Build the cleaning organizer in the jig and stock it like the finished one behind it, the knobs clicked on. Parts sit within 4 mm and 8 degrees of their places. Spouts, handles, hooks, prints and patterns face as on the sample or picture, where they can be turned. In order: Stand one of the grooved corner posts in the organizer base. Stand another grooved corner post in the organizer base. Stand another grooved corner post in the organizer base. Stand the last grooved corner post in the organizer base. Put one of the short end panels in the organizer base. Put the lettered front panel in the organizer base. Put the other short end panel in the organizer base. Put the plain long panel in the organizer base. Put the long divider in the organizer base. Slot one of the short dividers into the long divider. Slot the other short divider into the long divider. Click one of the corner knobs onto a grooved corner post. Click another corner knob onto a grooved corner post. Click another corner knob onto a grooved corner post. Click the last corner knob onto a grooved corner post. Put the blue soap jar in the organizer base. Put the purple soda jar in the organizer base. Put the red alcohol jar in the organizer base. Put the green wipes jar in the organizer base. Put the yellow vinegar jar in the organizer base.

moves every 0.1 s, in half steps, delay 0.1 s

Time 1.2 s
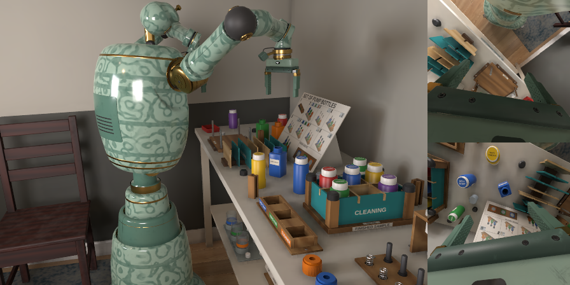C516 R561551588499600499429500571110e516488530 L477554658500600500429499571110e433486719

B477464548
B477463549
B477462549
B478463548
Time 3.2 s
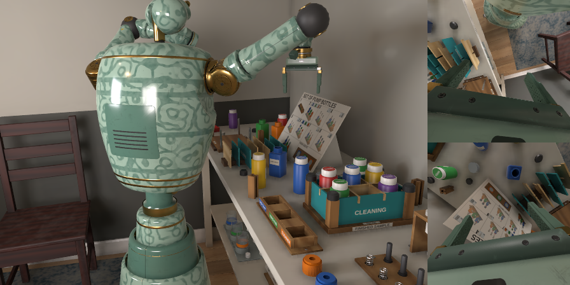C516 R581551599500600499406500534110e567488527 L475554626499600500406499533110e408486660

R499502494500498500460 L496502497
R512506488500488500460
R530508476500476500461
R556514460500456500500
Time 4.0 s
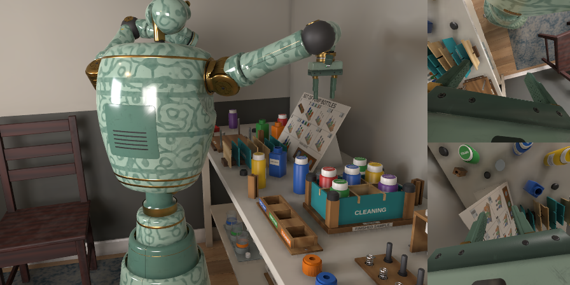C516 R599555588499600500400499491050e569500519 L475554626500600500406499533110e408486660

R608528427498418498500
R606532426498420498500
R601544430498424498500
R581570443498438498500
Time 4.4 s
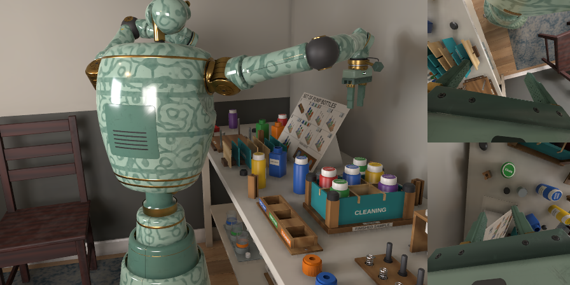C516 R622562574499600500423499437050e572510517 L475554626500600500406500533110e408486660

R559598456500452498500
R532616474501472496500
R512624488
R501620494499498496500
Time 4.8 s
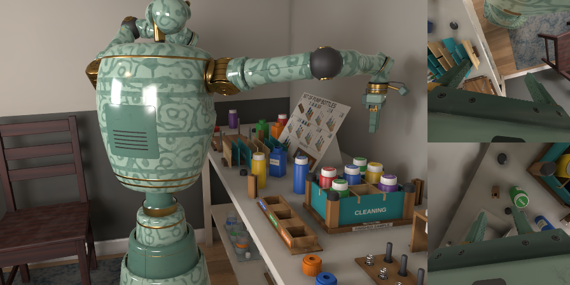C516 R636581566498600500450499414050e575517520 L475554626500600500406499533110e408486660

R498608498
R496580497
R494552497
R494524497
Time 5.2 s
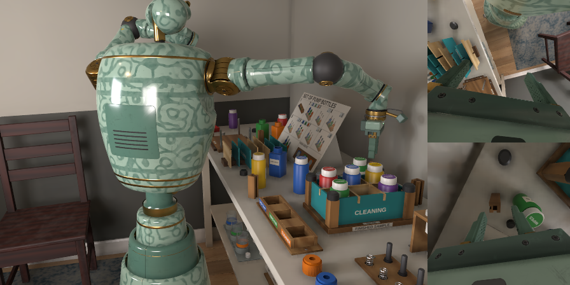C516 R637605565499600500450499413050e578522524 L475554626499600500406499533110e408486660

hold
hold
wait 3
R492498499
hold
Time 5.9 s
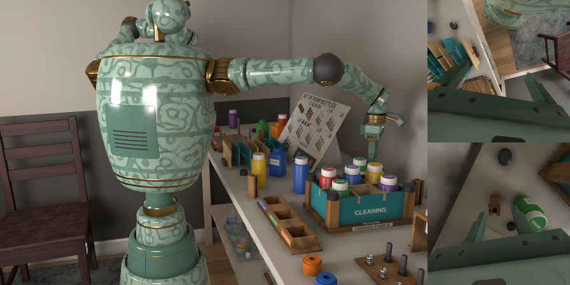C516 R637607565500600500450500413050e578522525 L475554626499600500406499533110e408485660

hold
hold
R499500504500518500500
R501506510500534500500
R501528508500534500500
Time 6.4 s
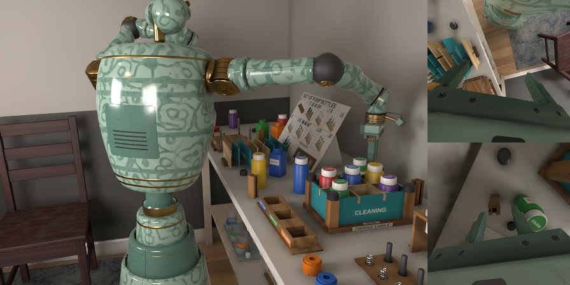C516 R637607566499600500446500416050e578522525 L475554626499600500406499533110e408485660

R499550506500522498500
R498552502498512498500
R494540499
R492522497
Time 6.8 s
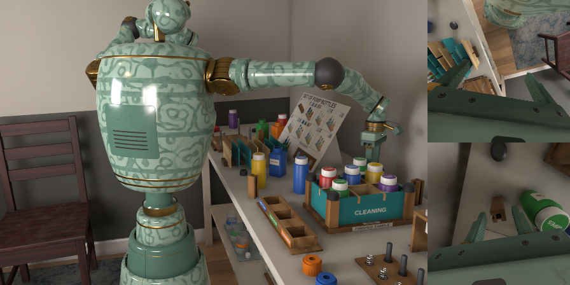C516 R638615568499600500432499427050e580526529 L475554626499600500406499533110e408486660

R494506497500500498460
R494498497500500500460
R494498499500500500462
hold
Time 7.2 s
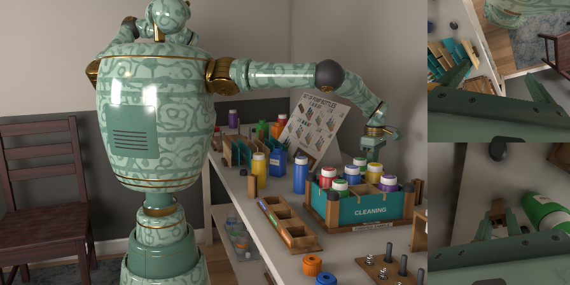C516 R638618567500600499432499427025e580527530 L475554626499600500406499533110e408485660

hold
hold
R494478497
R494454497
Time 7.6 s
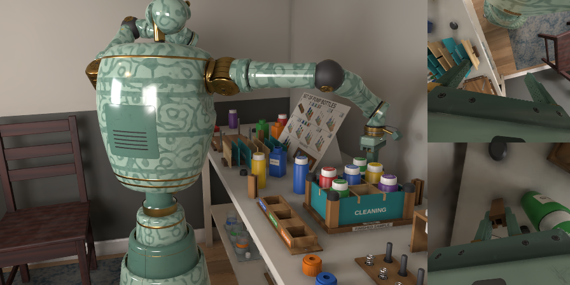C516 R638618567499600499432499427025e580527530 L475554626499600500406499533110e408485660

R496420497
R492398499
R479384503e495498491
R463386507
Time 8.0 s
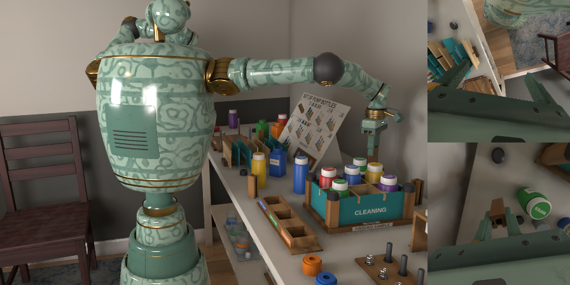C516 R637600567500600499432500427025e578522525 L475554626499600500406499533110e408485660

R433408515
R402436520
R383462523
R375480526502500502500
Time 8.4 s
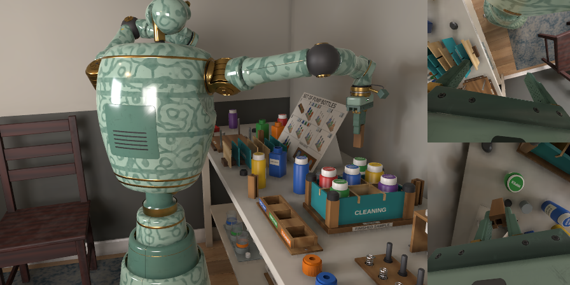C516 R622582570501600499432500427025e572515516 L475554626499600500406499533110e408486660

R373488528
R372490532e497498495
R375488540
R379484551
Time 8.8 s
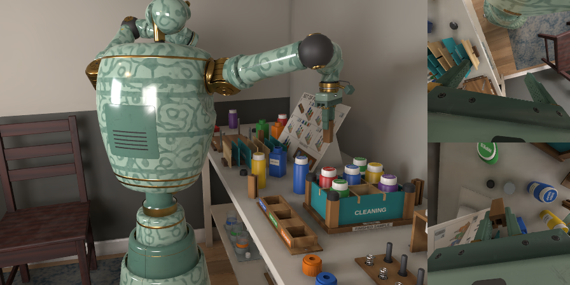C516 R600580575501600499432500427025e566509509 L475554626499600500406499533110e408486660

R395480570
R413482586
R442498591
R468516580
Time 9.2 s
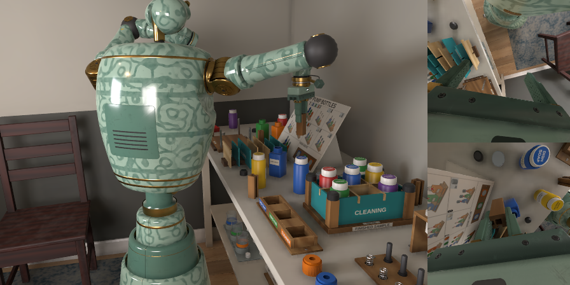C516 R577576591501600499432500427025e571509516 L475554626499600500406499533110e408485660

R485528550
R491532519
R493520503
hold
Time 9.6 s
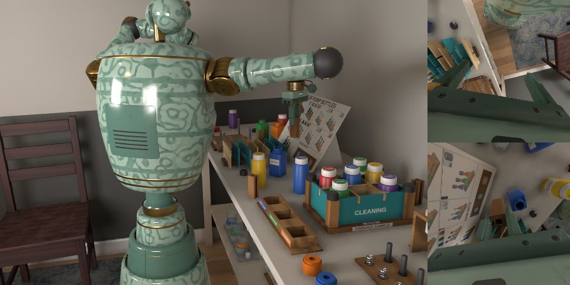C516 R575581599500600499432499427025e578518527 L475554626499600500406499533110e408485660

R496500501
hold
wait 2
R494500499
R494500501
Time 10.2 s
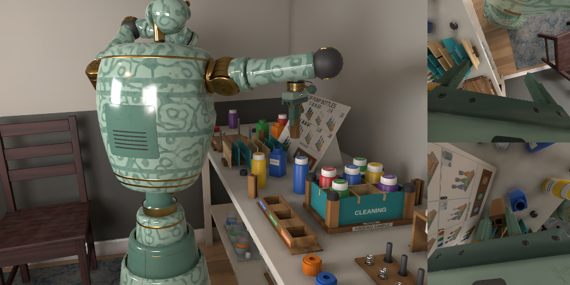C516 R575582599500600500432500427025e578518527 L475554626499600500406499533110e408485660

hold
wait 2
B501500502
B505502506
B510504513
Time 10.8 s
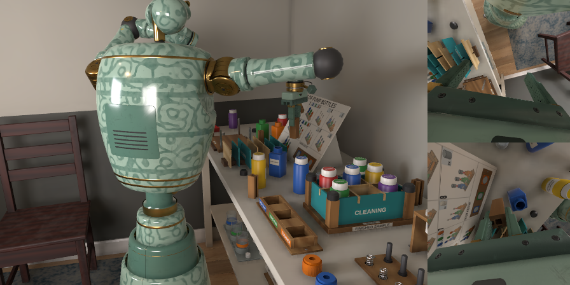C516 R575582600500600500432500427025e579518528 L475554626499600500406499533110e408485660

B515506520
B519508526
B523510530
B525511533
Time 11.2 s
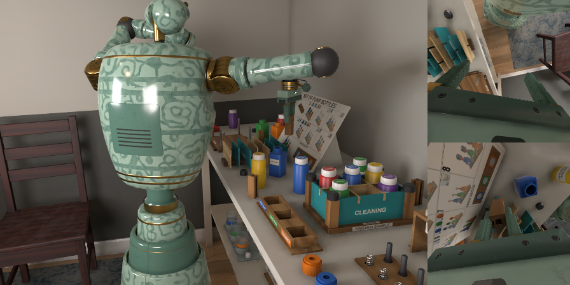C516 R572582613500600500436500423025e580518541 L471554634499600500404499528110e402486664

B526512536
B527512537
B526512536
B525511533
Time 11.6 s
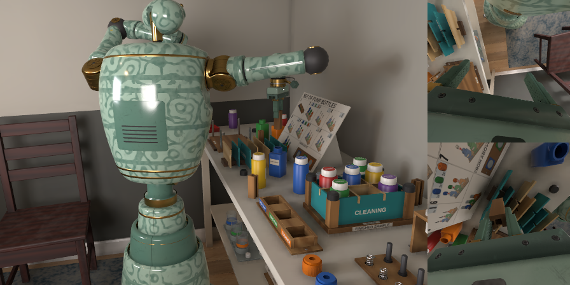C516 R564582641500600499445500416025e580518567 L461554650499600500401499517110e391486671

B522509529
B518508524
B513506518
B509504512
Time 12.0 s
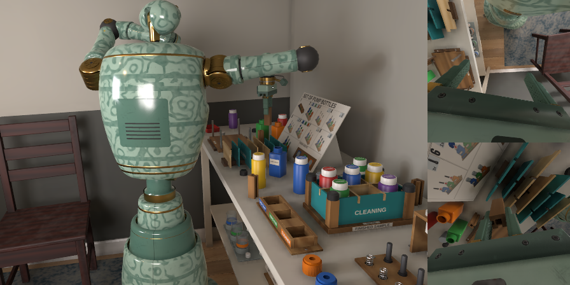C516 R556582660500600499452499412025e578518589 L452554661499600500400499509110e380486676

hold
R496500497
hold
hold
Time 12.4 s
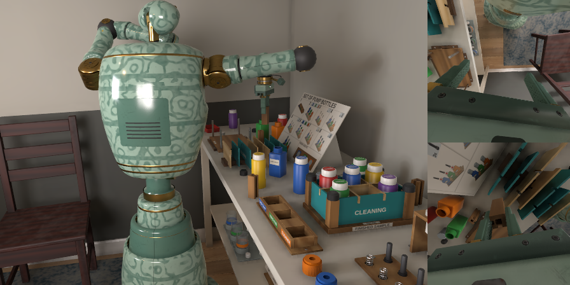C516 R554582663500600500453500412025e577518595 L451554662499600500400499507110e378486678

hold
hold
L496502497
hold
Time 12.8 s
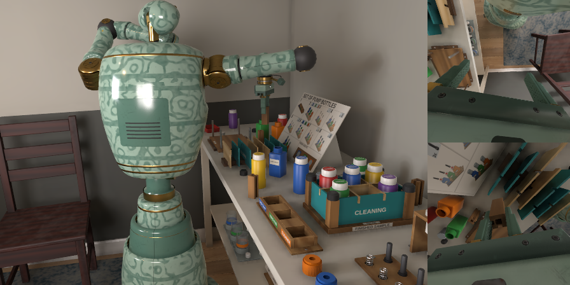C516 R554582663500600500453500412025e577518595 L451554662499600500400499507110e378486677

hold
hold
R486500510500512500500
R472502526500528500500
R452504552500550500500 L496502497
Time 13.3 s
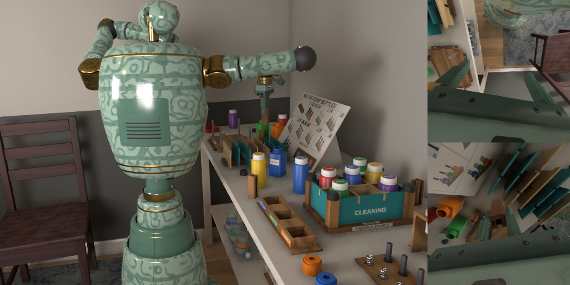C516 R554582663500600500453500412025e577519596 L451554662499600500400499507110e378486678

R437504572500568500500
R425506588500584500500
R417506597500594500500
R413504600500598500500
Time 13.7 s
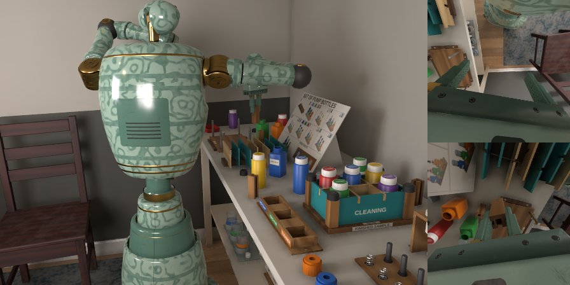C516 R543583678500600499417499444025e577538616 L451554662499600500400499507110e378485677

R413504600502598498500
R415504597502596498500
R415504597502598500500
R415506599502598500500
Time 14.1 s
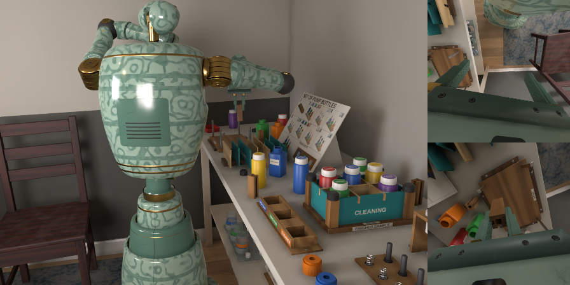C516 R525584699501600499401501511025e566545643 L451554662499600500400499507110e378485677

R417506599502598500500
R417506595502596500500
R422506592504594501500e417498569
R432506581504582501500e421502555
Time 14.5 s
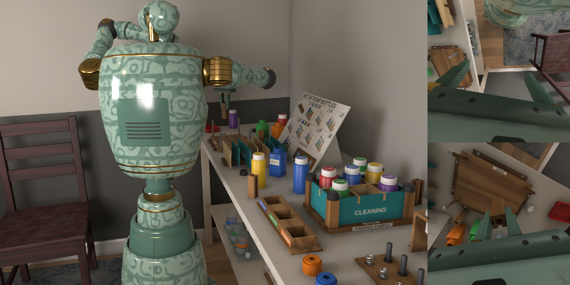C516 R508585720501600498432502573025e549541664 L451554662499600500400499507110e378485677

R442506564502568500500
R459504545502548500500
R474504529502532500500
R488502512502516500500
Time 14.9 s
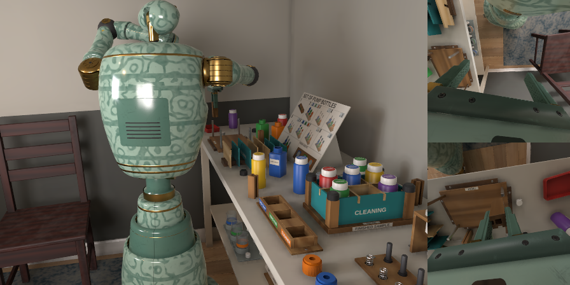C516 R496585734501600499474501597025e532539674 L451554662499600500400499507110e378485677

R496502501502506500500
hold
hold
hold
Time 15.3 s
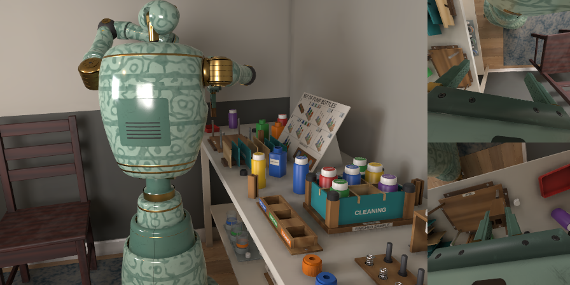C516 R495586736500600500482500598025e530539675 L451554662499600500400499507110e378485678

hold
R499500496
R499500494
hold
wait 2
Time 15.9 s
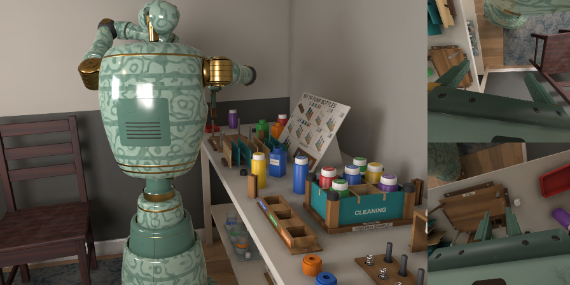C516 R495586736500600500482500598025e531539675 L451554662499600500400499507110e378485678

R491504495
R483510491500498500500
R485518494
R492522497
R498524498
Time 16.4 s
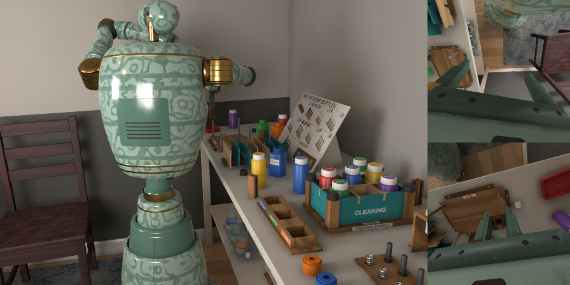C516 R493588735500600500481500598025e530540675 L451554662499600500400499507110e378485678

R499522496
R497512495
R497504495500500500500
hold
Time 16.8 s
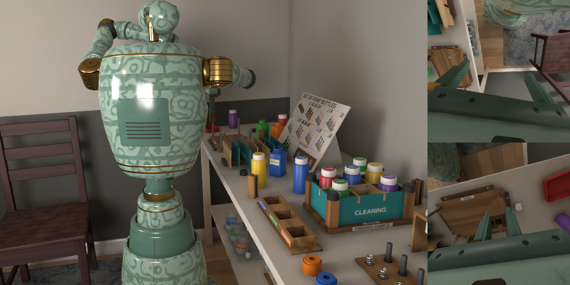C516 R493592736500600500481500598025e530543674 L451554662499600500400499507110e378485678

hold
R497520495
R497544495
R499562496
R499570496
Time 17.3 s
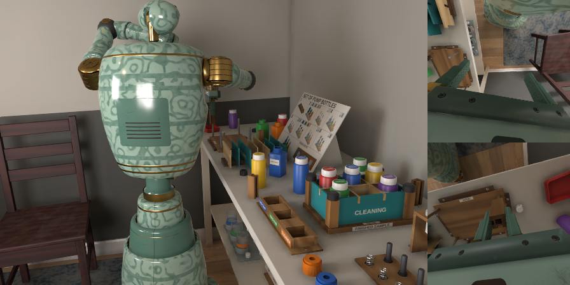C516 R493597736500600500481500598025e530545674 L451554662499600500400499507110e378485678

R499568496
R497558495
R499540496
R499526496
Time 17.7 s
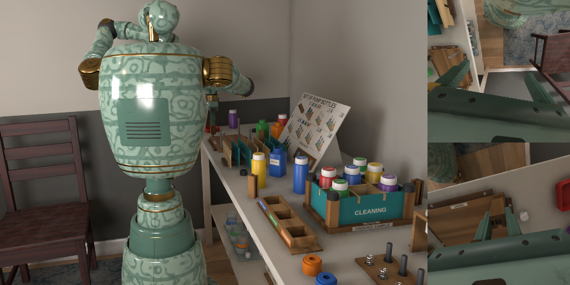C516 R493609736500600500481500598025e528552673 L451554662499600500400499507110e378485678

hold
hold
hold
R497504495500500500515
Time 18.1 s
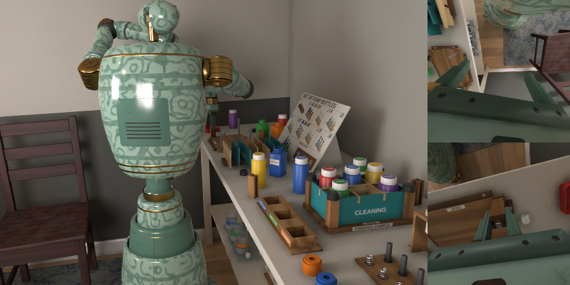C516 R493613736499600500481500598025e528554672 L451554662499600500400499507110e378485678

hold
hold
hold
R499496496
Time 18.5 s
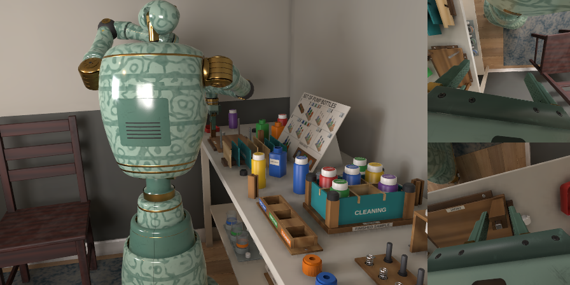C516 R493614735499600500481500598040e528554672 L451554662499600500400499507110e378485678

R498478498
R499452496
R505418491500492500500
R521400483500480500500
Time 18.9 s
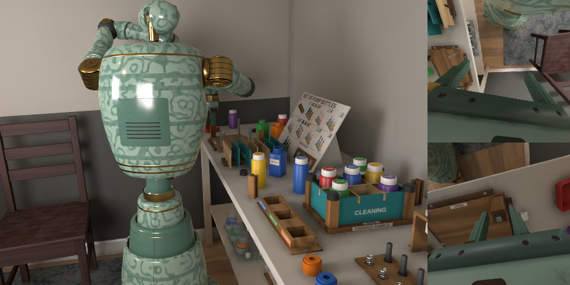C516 R493609735499600500481500598040e529552672 L451554662499600500400499507110e378485678

R554428461498450500500
R588468440498424500500
R605504428498410500500e596530423
R610520425500406500510
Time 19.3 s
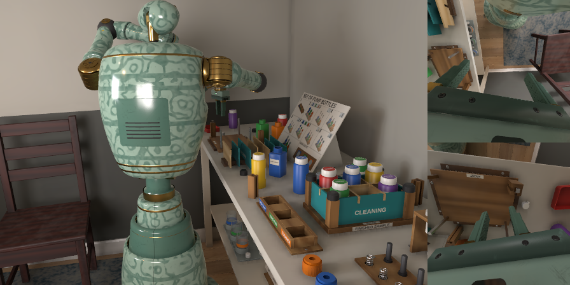C516 R507595727499600500443499582040e542546667 L451554662500600500400499507110e378485678

R610528423500404498500
R608528423498404498500
R608528425498406498500
R603528428498410500500
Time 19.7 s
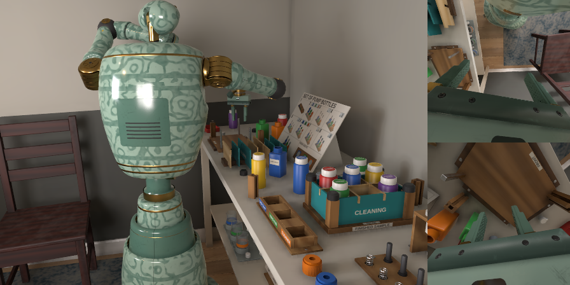C516 R528600713500600500406500535050e560551649 L451554662500600500400500507110e378486678

R590524438500422498500
R572518448500436498500
R552512463498454498500
R532508476498470500500
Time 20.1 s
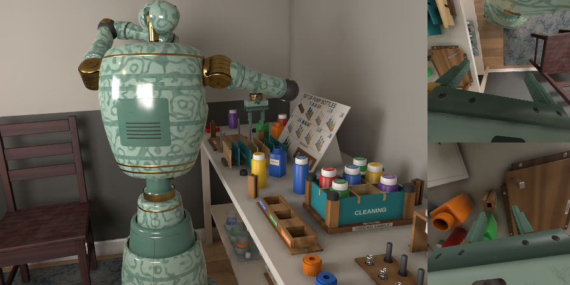C516 R549606700500600500404500474050e570551631 L451554662499600500400499507110e378486678

R514504488500484500500
hold
hold
hold
hold
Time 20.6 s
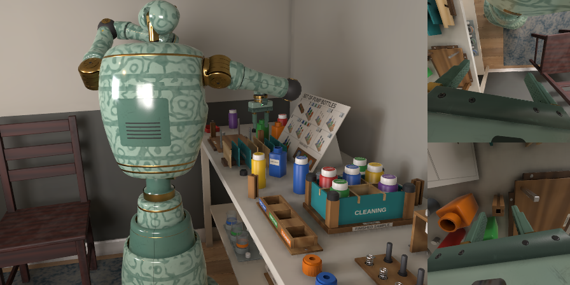C516 R553606698500600500407500464050e572550627 L451554662499600500400499507110e378486678

hold
R494498499
hold
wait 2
R498500500500520500500
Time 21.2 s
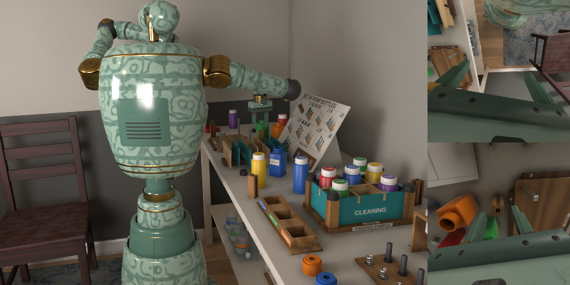C516 R552606698500600500407500464050e572550627 L451554662499600500400499507110e378485677

R498504502500540500500
R498526502500542500500
R498550502500532500500
R498554500500516500500
